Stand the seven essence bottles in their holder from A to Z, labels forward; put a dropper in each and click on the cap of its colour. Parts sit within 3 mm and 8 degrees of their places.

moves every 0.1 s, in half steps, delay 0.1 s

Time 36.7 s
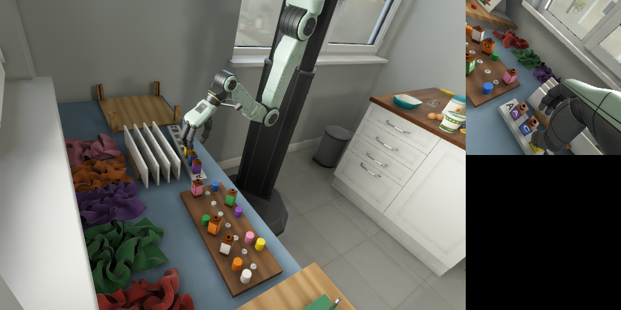C536 R490645464496600500435498424047t519523649i531589650m508589650r487548579e564637534

R545492442501438502500
R543496443501438502500
R543498443500438503500
R545498442500438503500
R545500442498438501500
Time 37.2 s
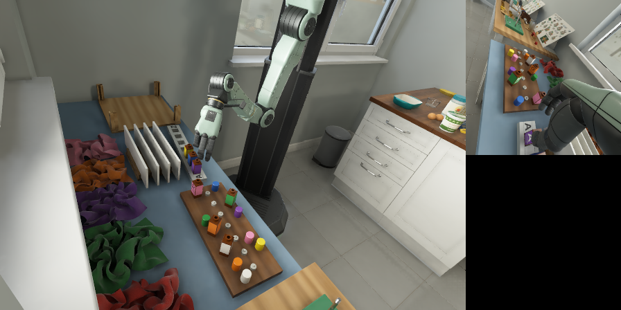C536 R502644448493600499488498401047t519523649i531589650m508589650r487549580e558636527

R543500443498438501500
R543502443497438502500
R543502443497438502500
R544502444498438501500
R544502444498438501500
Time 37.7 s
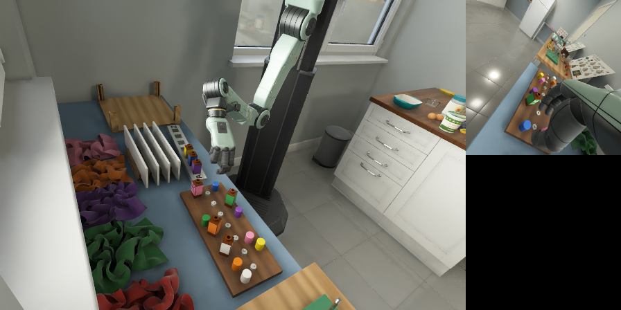C536 R513644432491599493545498411047t519523649i531589650m508589650r487549580e550632516

R543504443496438501500
R541504444496440501500
R538504449496446501500
R532506455497452500500
R523514469497466500500
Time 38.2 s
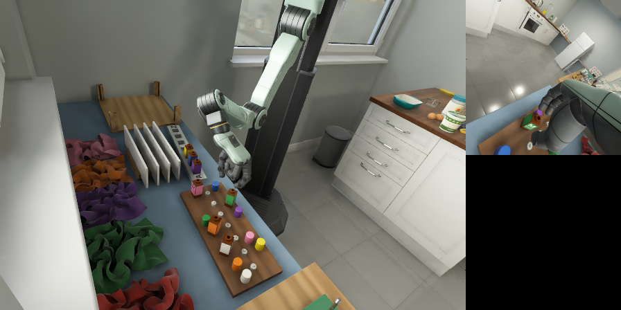C536 R525645417495599487586497449047t519523649i531589650m508589650r487549580e544625501

R513518484498482501500
R508512494
R502502499500498500500
hold
hold
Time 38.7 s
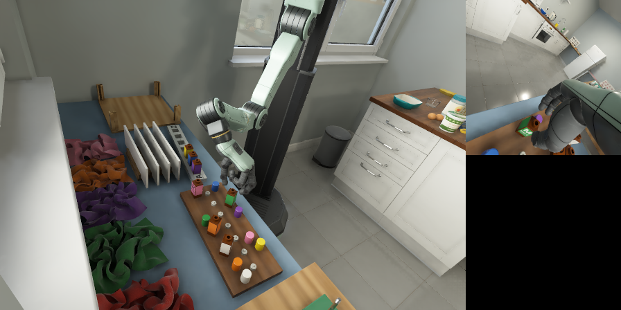C536 R527648413497599486592497460047t519523649i531589650m508589650r487549580e543623496

R500516500499500498500t500502500i500499500m500499500
R500530500497498500500t500505500i500496500m500496500
R500538503
R498540501t500504500i500496500m500496500
R500532500t500504500i500496500m500496500
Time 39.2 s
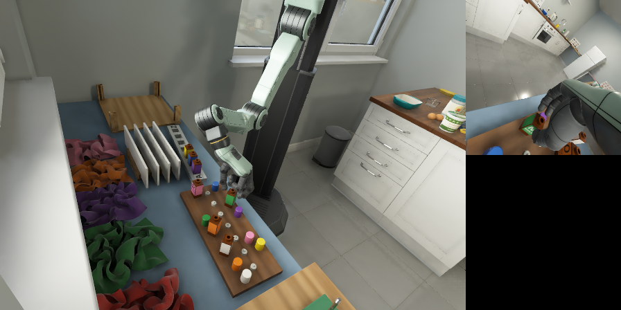C536 R527654413497599485592497461039t519527649i531585649m508585650r487549580e544624497

R500520500m500496500
R500510500t500504500i500496500m500496500
R500504500t500504500i500496500m500496500
R500502500t500504500m500496500
Rt500504500i500496500m500496500
Rt500503499i499499500m500499500
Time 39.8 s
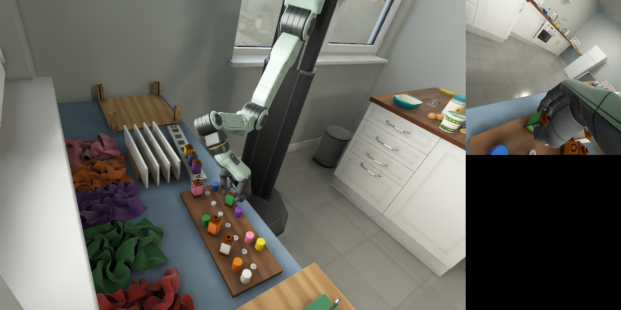C536 R527658413497599485592497461027t519532649i531579650m508579650r487549580e544624498

Rt501510497i499496499m500496498r500500497
R500498500t502517495i499493498m500493497r500500496
R500480500t502518495i499492498m500492497
R500456503500502500500t501518495i499491498m500491497r500500497
R492430513500512500500r500500497
R483416524500522500500r500500497
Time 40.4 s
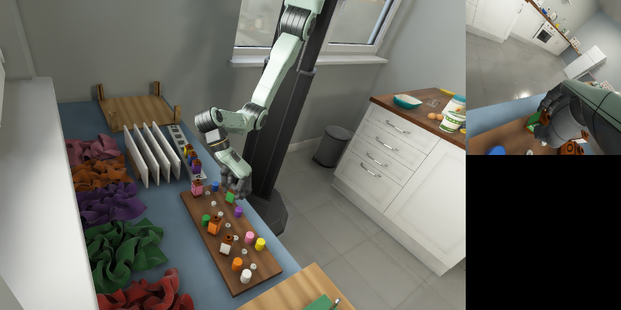C536 R527654414497599485592497461025t520534648i531578650m508578649r487549575e544624498

R471418542500538500500r500501497
R460428558502552499500r500501497
R454446567502560499500
R452464568500562500500r500501497
R454478567500560500500
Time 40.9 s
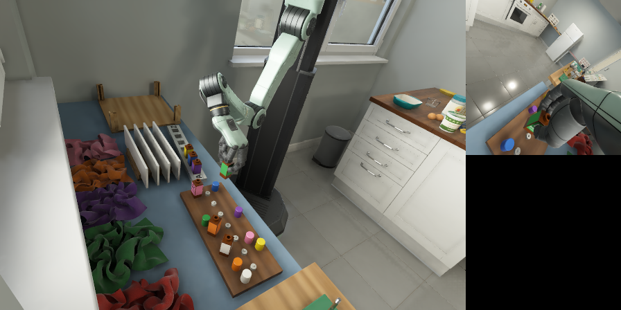C536 R518634426491599487570497428025t519534648i531578650m508578649r487550571e543627506

R454484567502560499500
R454490567503562500500r500501498
R453494565503562500500
R453498565501560502500
R451500566501560502500
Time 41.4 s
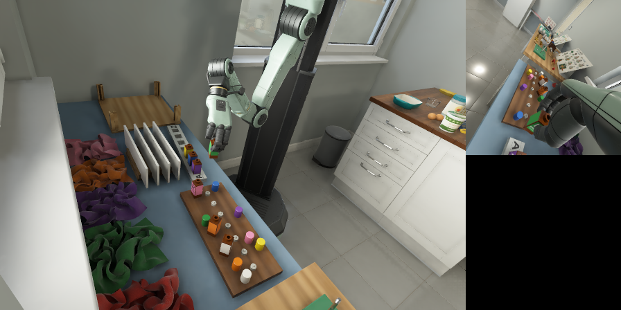C536 R505629445486599494519496402025t519534648i531578650m508578649r487551567e548633519

R452502568503562500500
R452506568503562500500
R451510566501560502500
R453514565501560502500
R451520566501562502500
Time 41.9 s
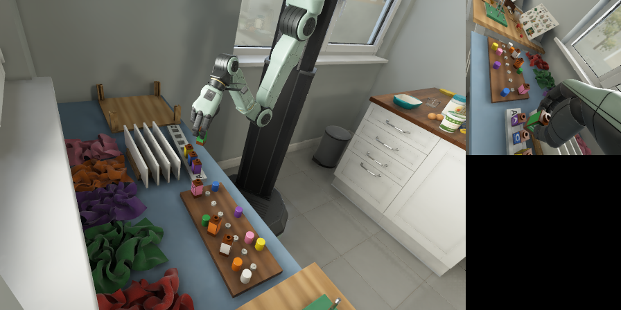C536 R492630463486599502463497407025t519534648i531578650m508578649r487551567e555636528

R451528566503562500500
R450542567503562500500
R453558565501558502500
R462572551502546503500
R474580536502534503500
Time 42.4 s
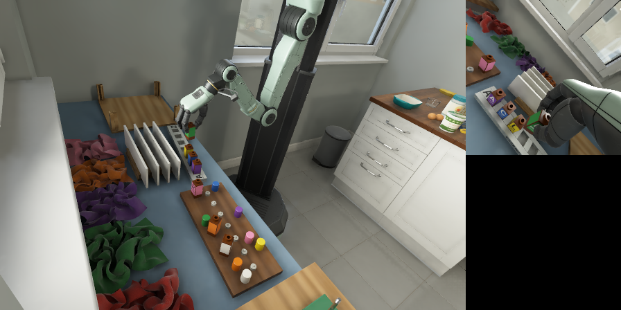C536 R480640482490599509418497442025t519534648i531578650m508578649r487551567e563637534

R487570519501518502500
R494552509501506502500
R500530503501502502500
R501516502
R500506500
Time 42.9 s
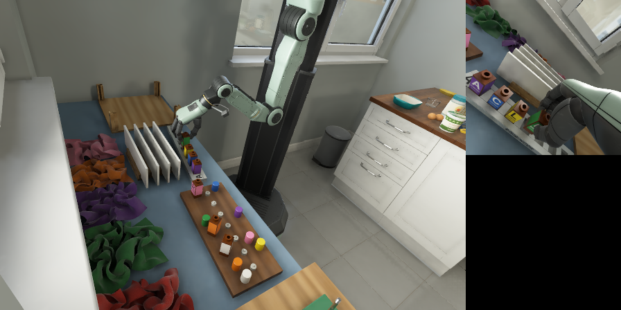C536 R476655487491599512410497457025t519534648i531578650m508578649r487551567e571638539

R500502500
hold
hold
R500500500
R500504500498500501500
R500506500497500502500
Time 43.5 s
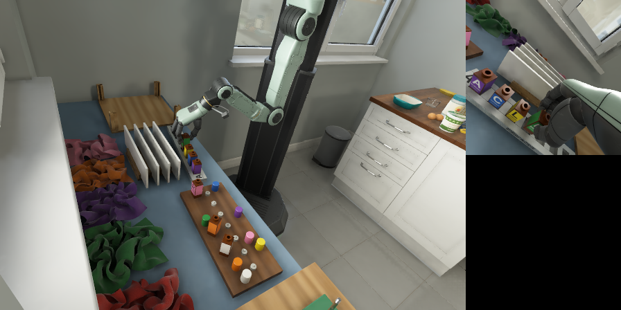C536 R476656487491599512410497457025t519534648i531578650m508578649r487551567e571638539

R503508500
R503510500
R500512500
R500512500
R500512500
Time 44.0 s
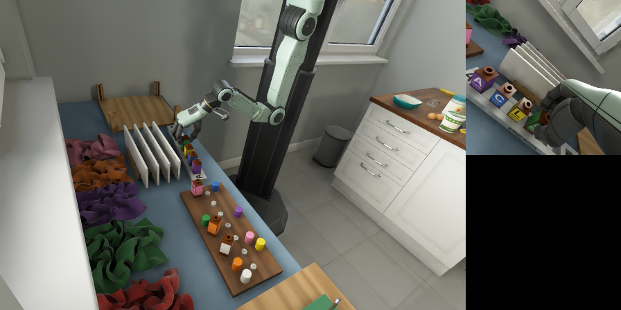C536 R476659487490599511410496457025t519534648i531578650m508578649r487551567e573638541

R500510500
R500510500t502517496
R500510500
R500510500
R500500500
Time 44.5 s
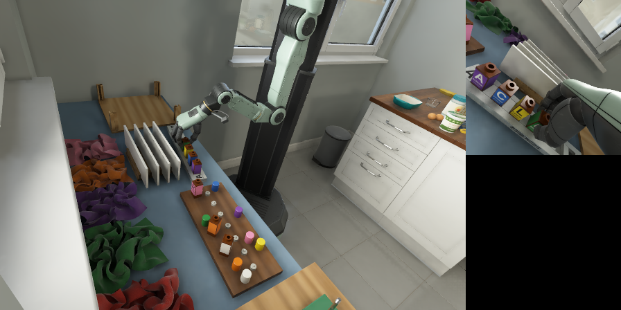C536 R476662487490599510410495457025t519534648i531578650m508578649r487551567e574638541

hold
hold
hold
hold
hold
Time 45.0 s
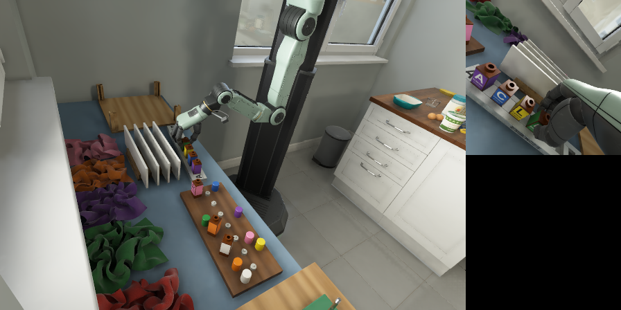C536 R476661487490599510410495457025t520534648i531578650m508578649r487551567e574638541

R500502500t501512497i499494498m499494498
Rt500504499i500498499m500498499
Rt500499500i500501500m500501500
R500500500
Rt500499500i500501500m500501500
R500498500t500499500i500501500m500501500
R500492500t500497500i500503500m500503500
R500486500t500493500i500507500m500507500r500498504
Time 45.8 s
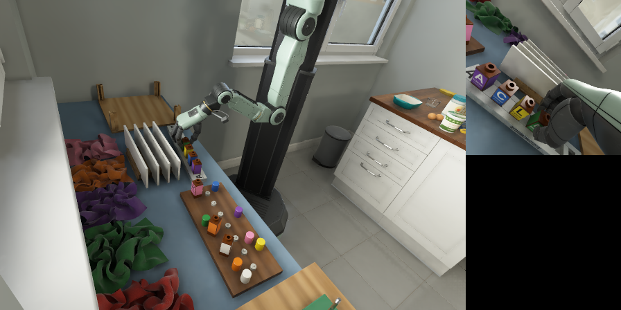C536 R476661487490599511410496457030t519532649i531580650m508581650r487551567e574638541

R500472500t500492500i500508500m500508500r500497507
R502458496500498500500r500498509
R507444478496484498500r500499507
R513442456494468495500m500501500r500500505
R518454439491454491500r500500503
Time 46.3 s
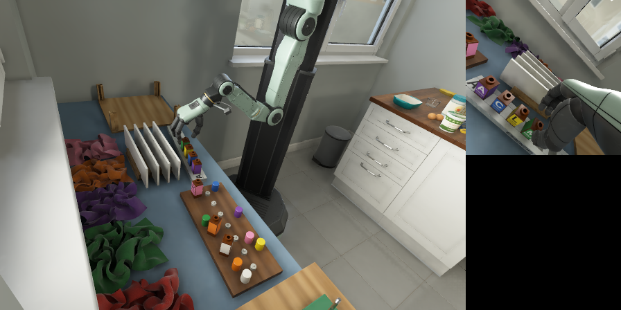C536 R477650483490599508414495449046t519524649i531589650m508589650r487548577e570638539

R520470427489446488500r500500502
R522482423489442488500
R522488421491442487500
R522494421491442484500
R521496419491442484500
